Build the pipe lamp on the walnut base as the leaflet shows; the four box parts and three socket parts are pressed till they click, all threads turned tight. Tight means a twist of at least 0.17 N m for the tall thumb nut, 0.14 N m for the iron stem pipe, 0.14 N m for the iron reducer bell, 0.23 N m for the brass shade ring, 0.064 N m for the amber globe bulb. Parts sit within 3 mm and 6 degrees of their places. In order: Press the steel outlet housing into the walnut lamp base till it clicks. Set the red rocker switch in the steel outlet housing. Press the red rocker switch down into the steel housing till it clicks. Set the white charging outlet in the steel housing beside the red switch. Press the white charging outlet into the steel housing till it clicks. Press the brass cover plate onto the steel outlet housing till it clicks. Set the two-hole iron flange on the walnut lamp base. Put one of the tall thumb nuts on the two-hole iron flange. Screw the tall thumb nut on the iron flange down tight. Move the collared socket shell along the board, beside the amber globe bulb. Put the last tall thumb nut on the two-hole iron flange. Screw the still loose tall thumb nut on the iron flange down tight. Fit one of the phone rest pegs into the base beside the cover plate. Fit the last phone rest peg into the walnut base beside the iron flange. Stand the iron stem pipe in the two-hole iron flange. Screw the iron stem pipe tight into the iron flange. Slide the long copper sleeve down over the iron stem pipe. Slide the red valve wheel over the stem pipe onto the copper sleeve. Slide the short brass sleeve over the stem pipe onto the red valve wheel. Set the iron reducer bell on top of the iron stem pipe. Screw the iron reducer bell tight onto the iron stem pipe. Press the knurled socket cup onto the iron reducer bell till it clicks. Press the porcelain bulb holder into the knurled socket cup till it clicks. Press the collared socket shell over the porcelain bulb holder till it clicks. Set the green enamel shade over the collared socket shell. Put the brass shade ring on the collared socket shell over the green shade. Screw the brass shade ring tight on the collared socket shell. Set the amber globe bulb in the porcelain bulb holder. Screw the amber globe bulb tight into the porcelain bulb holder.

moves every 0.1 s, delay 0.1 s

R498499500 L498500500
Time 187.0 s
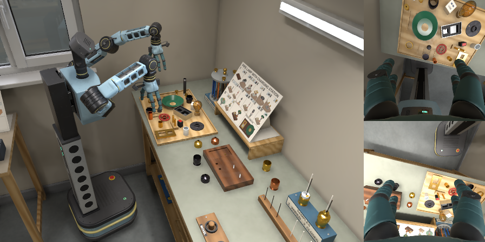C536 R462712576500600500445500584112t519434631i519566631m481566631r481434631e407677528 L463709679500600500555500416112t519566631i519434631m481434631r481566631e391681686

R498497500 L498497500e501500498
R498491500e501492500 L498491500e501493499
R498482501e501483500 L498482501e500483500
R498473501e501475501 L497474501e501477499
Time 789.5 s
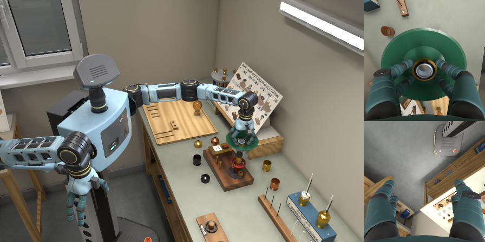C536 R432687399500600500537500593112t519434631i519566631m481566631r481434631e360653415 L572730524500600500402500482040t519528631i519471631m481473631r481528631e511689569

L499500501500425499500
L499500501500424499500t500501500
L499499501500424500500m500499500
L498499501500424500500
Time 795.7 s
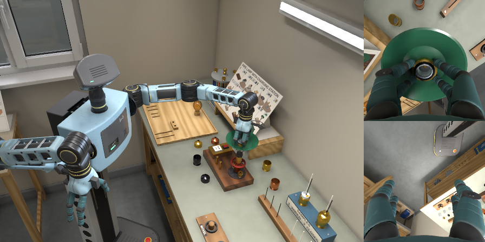C536 R432687399500600500537500593112t519434631i519566631m481566631r481434631e360653415 L572730524500600500450500414033t519524630i519475631m481476630r481525631e511690569

L499499501500523500500
L499499501500523500500
L499499501500523500500
L499499501500521500500
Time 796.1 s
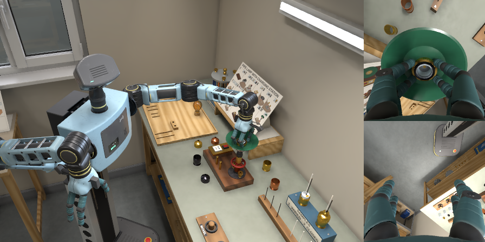C536 R432687399500600500537500593112t519434631i519566631m481566631r481434631e360653415 L572730524500600500431500427033t519524630i519475631m481476630r481525631e511689569

L499499501500516500500
L498499500500512500500
L498499500500509500500
L499499501500508500500
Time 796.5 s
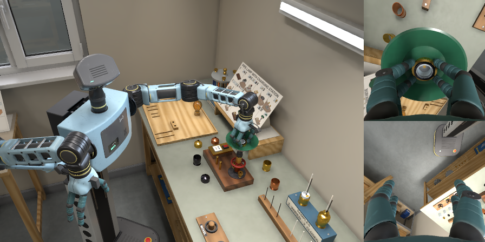C536 R432687399500600500537500593112t519434631i519566631m481566631r481434631e360653415 L572730524500600500418500442033t519524630i519475631m481476630r481525631e511689569

L499499501500508500500
L499499501500508499500
L498499501500509499500
L498499501500509500500
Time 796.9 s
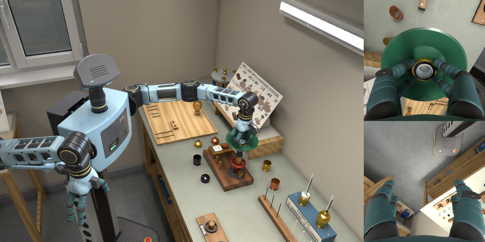C536 R432687399500600500537500593112t519434631i519566631m481566631r481434631e360653415 L572730524500600500413500450033t519524630i519475631m481476630r481525631e511689569

L499499501500508500500
L499499500500508500500
L498499501500499500500
hold
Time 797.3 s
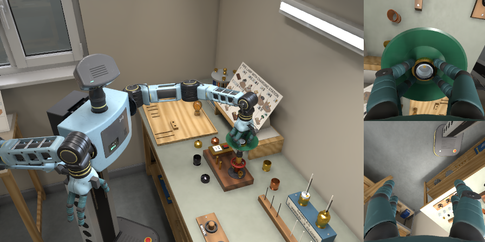C536 R432687399500600500537500593112t519434631i519566631m481566631r481434631e360653415 L572730524500600500409500458033t520524630i519475631m481477630r481524631e511689569

hold
hold
hold
L499499501500502500500
L499499501500504500500
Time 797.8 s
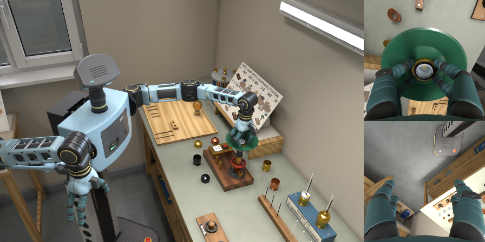C536 R432687399500600500537500593112t519434631i519566631m481566631r481434631e360653415 L571730524500600500411500454033t520524630i519475631m481476630r481524631e511689569

L499499501500505500500
hold
hold
hold
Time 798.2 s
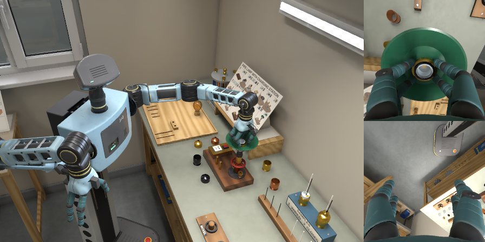C536 R432687399500600500537500593112t519434631i519566631m481566631r481434631e360653415 L572730524500600500409500458033t520524630i519475631m481477630r481524631e511689569

Lt499493498i501514496m501512497r501487496
Lt500498499i500505499m500504499r500496499
Lt500501500i500499500m500499500r500501500
Lt500503500i500497500m500497500r500503500
Lt500505500i500495500m500495500r500505500
Lt499513500i500487500m500486500r500513500
Lt499514500m500484500r500511500
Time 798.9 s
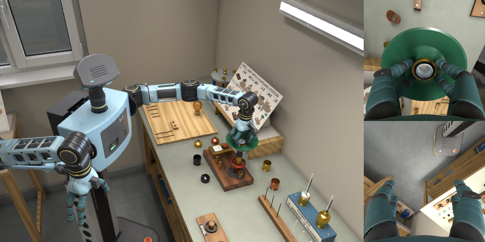C536 R432687399500600500537500593112t519434631i519566631m481566631r481434631e360653415 L571730524500600500409500458045t520531630i519469631m481471631r481530631e511689569

Lt499508500i500493500m500490500r500508500
Lm500497500r500503500
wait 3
L499498501t500499501
L499492501
